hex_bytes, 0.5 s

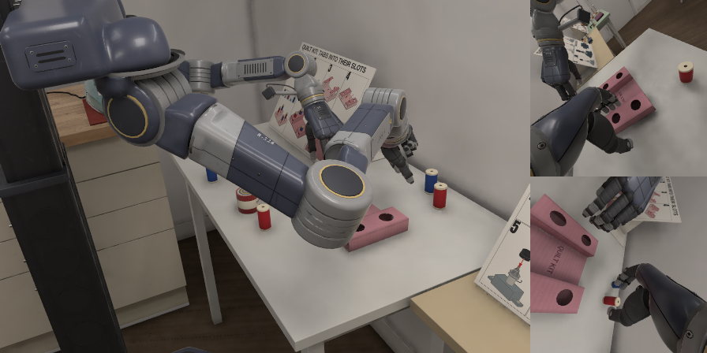R 254 510 946, 44 90 -1, -5 3 100, 44, tips 15 20 124, 24 79 125, 6 78 125, -10 40 65, -21 39 59. L 86 529 1069, 0 100 0, -39 0 92, 69, tips 15 -5 124, 22 -89 125, 4 -89 125, -13 -89 122, -27 -91 109. Base. Camera 1391, -4 46 89, 100 10 0

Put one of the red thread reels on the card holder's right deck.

5B1962A9A82C6FF8D47067F37A68108008198068008228088057FE8117FD80080D80080080080080080046F800800800800800800800800800800800800800800800800800800
